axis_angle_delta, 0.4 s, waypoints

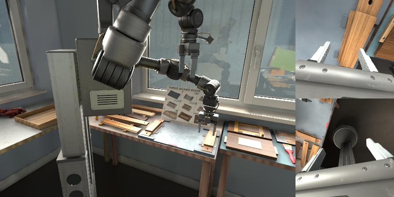R 388 -80 474, -1 0 -100, 0 -100 0, 110. L 627 103 67, -1 1 -100, 81 -59 -1, 74. Base. Camera 78 -788 593, 19 94 -30, 98 -19 0

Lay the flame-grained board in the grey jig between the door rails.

right position: -0.9 0.0 0.3; rotation: -0.05 -1.00 0.03 0.5
left position: -0.6 -0.1 0.4; rotation: -0.18 -0.97 -0.14 0.4
base: -9.4 -0.1 1.2
